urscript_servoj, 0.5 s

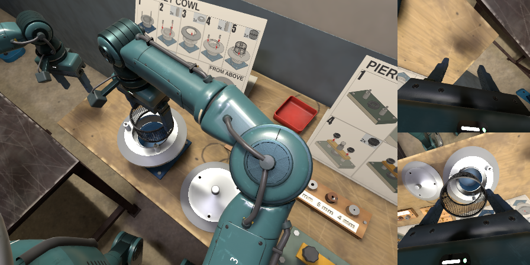R joints 115 7 -99 79 115 -89 85, 451 31 208, 0 0 -100, 26 97 0, 97. L joints 116 52 -122 85 -73 82 -143, 508 342 119, -1 0 -100, -17 99 0, 68. Torso joints 370. Base. Camera 205 -221 690, 43 23 -87, 38 -92 -5
servoj([2.0024, 0.1150, -1.7304, 1.3778, 2.0140, -1.5583, 1.4885]) # right
rq_move(29) # right
servoj([2.0296, 0.9082, -2.1226, 1.4920, -1.2770, 1.4269, -2.4907]) # left
rq_move(98) # left
set_torso([0.370])
set_base([0.000, 0.000, 0.0000])

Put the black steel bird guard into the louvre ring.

servoj([1.9406, 0.0403, -1.7564, 1.3405, 1.9697, -1.4989, 1.5144]) # right
rq_move(39) # right
